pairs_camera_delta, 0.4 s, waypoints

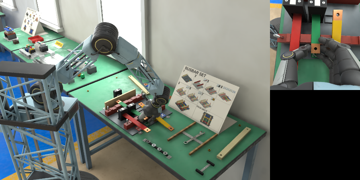R 63 173 1751, -31 52 79, 77 -35 53, 25, tips 0 -23 175, 30 19 177, 0 25 178, -30 17 176. Base. Camera 1066, -4 -87 -49

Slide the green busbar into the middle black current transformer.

position x=-1 y=+0 z=+2 rotation rx=+0.0 ry=-0.2 rz=+0.1 grip=+3 thumb thumb_x=+0 thumb_y=-1 thumb_z=+0 index index_x=+0 index_y=+1 index_z=+0 middle middle_x=+0 middle_y=+1 middle_z=+0 ring ring_x=+0 ring_y=+2 ring_z=+0 | base forward=+0 left=+0 turn_left=+0.0
